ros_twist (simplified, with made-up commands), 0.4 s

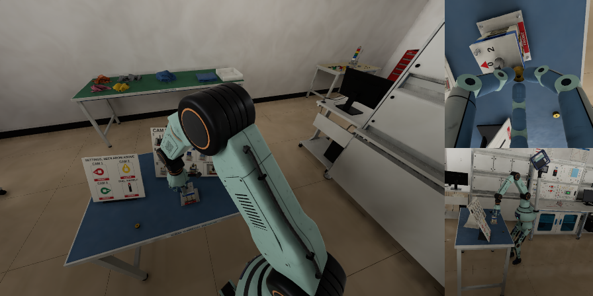R 472 106 115, 1 0 -100, -47 88 0, 13, tips 0 -14 147, 13 7 147, -12 7 146. Base. Camera 40 164 748, 61 -41 -68, -56 -83 0

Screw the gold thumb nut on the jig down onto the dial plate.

twist: {linear: {x: 0.001, y: 0.000, z: -0.005}, angular: {x: -0.01, y: 0.00, z: 2.18}}
gripper: {position: 0.014}
thumb: {thumb_x: 0.000, thumb_y: 0.003, thumb_z: -0.001}
index: {index_x: -0.003, index_y: -0.001, index_z: 0.000}
middle: {middle_x: 0.003, middle_y: -0.001, middle_z: 0.000}
cmd_vel: {linear: {x: 0.000, y: 0.000}, angular: {z: 0.000}}
